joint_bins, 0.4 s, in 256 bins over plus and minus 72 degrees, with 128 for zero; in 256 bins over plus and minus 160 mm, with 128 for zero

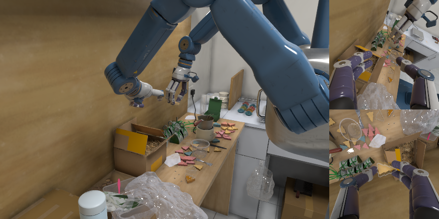R joints 154 -12 107 31 -37 -94, 556 -135 286, 18 15 -97, 21 96 19, 30, tips 0 -23 145, 12 24 147, -12 24 146. L joints 143 5 102 68 -61 -25, 568 54 335, 11 -84 -53, -92 -29 27, 53, tips 0 36 145, 12 -34 146, -12 -34 146. Torso joints 738. Camera 125 786 607, 44 -83 -34, -89 -47 1

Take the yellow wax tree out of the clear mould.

132 126 123 147 113 104 31 128 128 128 128 128 128 128 127 128 122 116 123 143 112 110 108 128 128 128 128 128 128 128 128 128 128
